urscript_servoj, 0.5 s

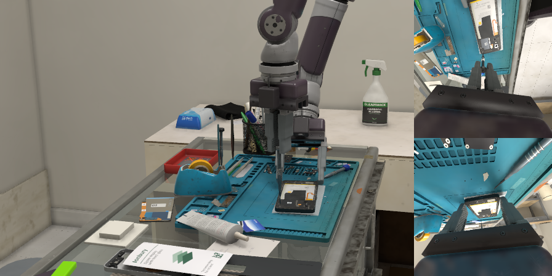R joints -20 43 58 60 76 37 -148, 401 75 27, -8 59 -80, -99 -14 0, 74. L joints 5 23 36 99 0 22 69, 410 220 135, 0 0 -100, -96 27 0, 14. Torso joints 925. Base. Camera 121 1414 486, 33 -91 -26, -94 -33 -3
servoj([-0.3501, 0.7533, 1.0074, 1.0401, 1.3236, 0.6496, -2.5807]) # right
rq_move(53) # right
servoj([0.0882, 0.4027, 0.6239, 1.7289, 0.0027, 0.3889, 1.2062]) # left
rq_move(218) # left
set_torso([0.925])
set_base([0.000, 0.000, 0.0000])

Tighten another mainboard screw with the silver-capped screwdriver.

servoj([-0.3503, 0.7544, 1.0058, 1.0404, 1.3213, 0.6494, -2.5782]) # right
rq_move(71) # right
servoj([0.0875, 0.3999, 0.6249, 1.7344, 0.0082, 0.3798, 2.3286]) # left
rq_move(255) # left
